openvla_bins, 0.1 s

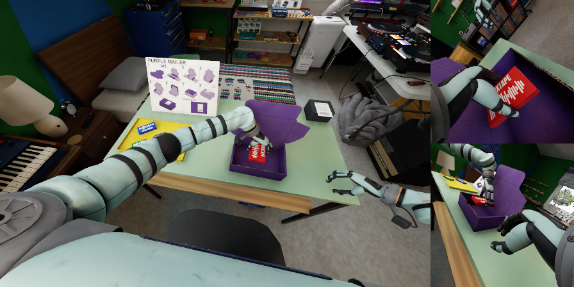R 419 149 510, -45 42 79, -33 -90 29, 23, tips 13 21 104, 18 58 105, 4 57 105. L 192 32 645, 0 58 82, -98 -18 13, 66, tips 12 0 106, 18 -79 107, 4 -78 105. Base. Head 10 52. Camera 640, -1 -57 -82

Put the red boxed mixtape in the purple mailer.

128 128 128 128 128 128 73 128 128 128 128 128 128 128 128 128 128 139 143 128 128 128 161 128 128 128 128 128 128 128 128 128 128 128 128 128 128
